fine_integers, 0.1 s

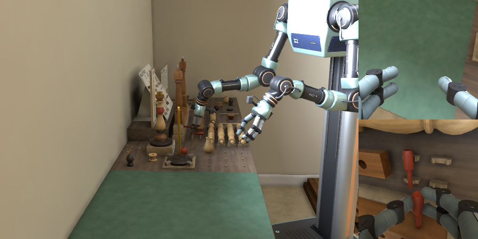R 530 -367 68, 14 -39 -91, 30 89 -34, 8, tips 0 -14 144, 12 11 146, -12 12 146. L 542 270 208, 64 -2 -77, -3 -100 0, 51, tips 0 35 145, 12 -34 147, -12 -34 147. Base. Camera 1190 1655 681, -27 -93 -26, -96 28 -1
53022,-36715,6756,3965,28646,-5574,819,0,-1367,14422,1151,1147,14637,-1151,1177,14586,54206,26954,20752,29432,-429,10659,5128,0,3457,14525,1151,-3364,14652,-1151,-3397,14669,0,0,0

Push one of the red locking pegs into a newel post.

53439,-36864,6755,3967,28647,-5564,0,0,858,13230,1151,-764,13749,-1151,-566,13746,54188,26946,20757,29436,-431,10657,5217,0,3478,14528,1152,-3377,14649,-1152,-3423,14671,-8,-15,2
